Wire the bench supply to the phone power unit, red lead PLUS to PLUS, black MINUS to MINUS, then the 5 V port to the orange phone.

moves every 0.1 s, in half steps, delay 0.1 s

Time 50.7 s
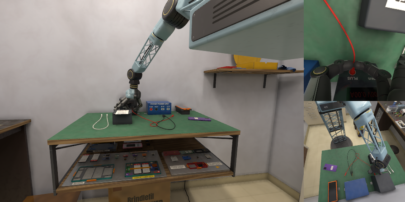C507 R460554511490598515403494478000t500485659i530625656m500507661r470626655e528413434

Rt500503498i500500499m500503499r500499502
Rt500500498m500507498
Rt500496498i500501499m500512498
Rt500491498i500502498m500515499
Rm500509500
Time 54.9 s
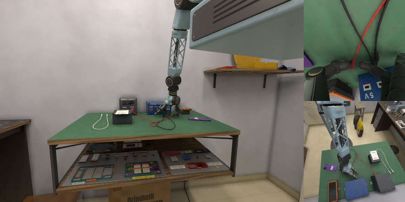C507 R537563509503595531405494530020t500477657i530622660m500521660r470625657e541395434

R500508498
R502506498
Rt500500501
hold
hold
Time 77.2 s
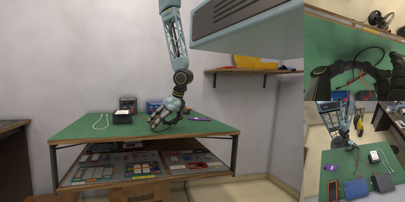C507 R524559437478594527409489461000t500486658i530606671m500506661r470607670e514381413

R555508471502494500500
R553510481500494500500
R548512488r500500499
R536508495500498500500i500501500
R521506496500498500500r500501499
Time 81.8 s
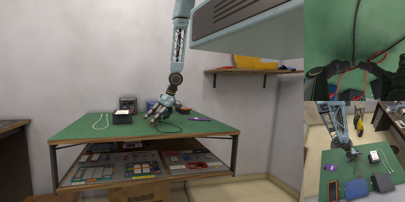C507 R514562470473595517431493428019t500477658i530624657m500520660r470624658e542384429

R500520500
R500512500
R500506500
R500504500
hold
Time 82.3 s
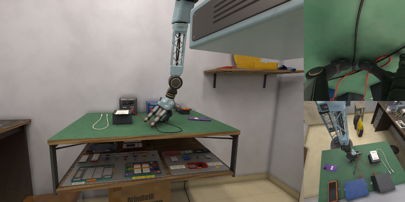C507 R514565470473595517431493428019t500478657i530624657m500520660r470624658e540387430

Rt500499501
hold
R500504500500500500500
Rt500499502
hold
R500502498
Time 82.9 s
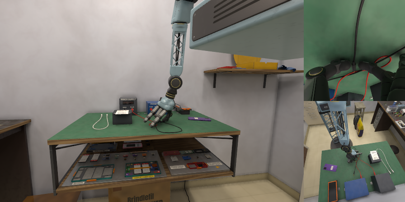C507 R514565470473595517431493428019t500478657i530624657m500520660r470624658e539387430

R503502497
Rt500498502
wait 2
R503500497
R503498497t500498502
R502500498
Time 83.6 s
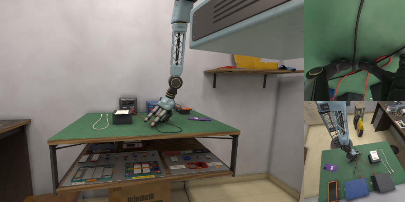C507 R514564469473595517431493428020t500477658i530624657m500520660r470624658e539386429

R502504500
Rt500499501
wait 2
R500506498
hold
R500506498
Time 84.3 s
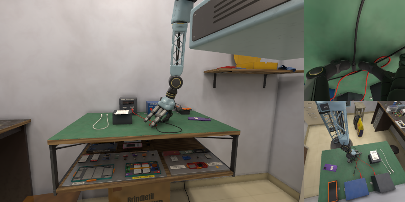C507 R514564470473595517431493428019t500477658i530624657m500520660r470624658e539386429

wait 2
Rt500503500m500496500
Rt500504500m500495500
R500506498t500504500m500495500
Rt500504500m500495500
Rm500495500
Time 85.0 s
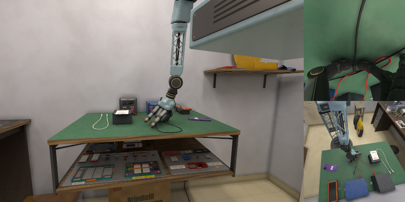C507 R515565470473595517431494428012t500481657i530624657m500516660r470624658e539387430

Rt500503501m500495500
Rt500503501m500495500
Rt500503501m500495500
Rt500499500m500499499
Rt500501499i500498502m500496497r500499500
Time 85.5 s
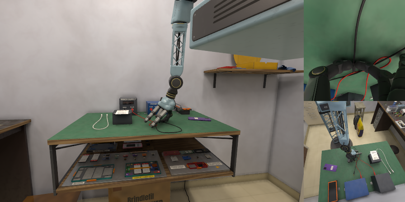C507 R515565470473595517431494428004t500483658i530624657m500511661r470624658e539387430

Ri500493506m500495496r500495504
Rt500502499r500493506
Rt500503499i500492506r500494504
Ri500492506m500495498r500496503
R500504500i500492506
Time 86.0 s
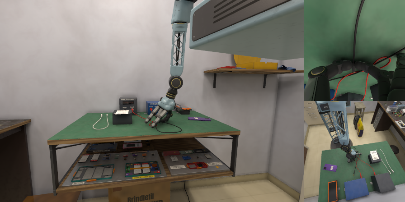C507 R514565469473595517431493428004t500483657i530619662m500510660r470614666e539387430

Ri500492506r500494504
Rr500496503
R500498500t500505498i500492506m500492495
R500488500t500508497m500488493r500498501
R499474504t500508496i500492506m500487492r500499500
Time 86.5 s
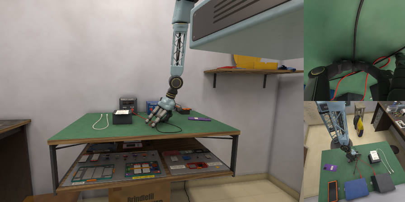C507 R514565469473595516431492428004t500483657i530617663m500510660r470610669e540386430

R492460507502502498500t500509496i500492505m500486492r500499500
R481450512500506500500t500506497i500492505m500490494r500495503
R467444520498512500500t500504498i500492505m500493496r500492504
R454442533498518500500t500505498i500492504m500492496
R442442541500522500500t500504498m500493496r500495502e581488515
